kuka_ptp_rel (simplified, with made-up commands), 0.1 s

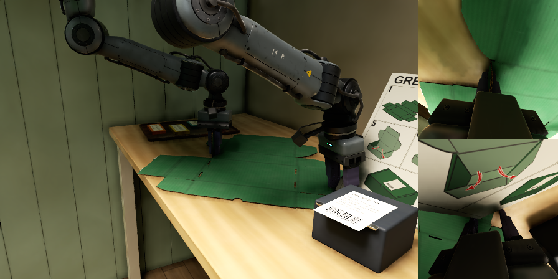R joints 15 5 -7 57 -6 -62 24, 522 -249 23, 17 -4 -99, -21 -98 0, 50. L joints -1 -1 -19 75 7 -75 61, 388 119 22, 0 0 -100, 75 -66 0, 6. Torso joints 631. Base. Camera -31 -716 322, 41 87 -28, 90 -43 0

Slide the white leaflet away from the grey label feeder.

R: GRIP(50.0)
L: PTP_REL {A1 0.14, A2 -0.02, A3 0.23, A4 -0.24, A5 -0.13, A6 0.11, A7 -0.10}
L: GRIP(0.0)
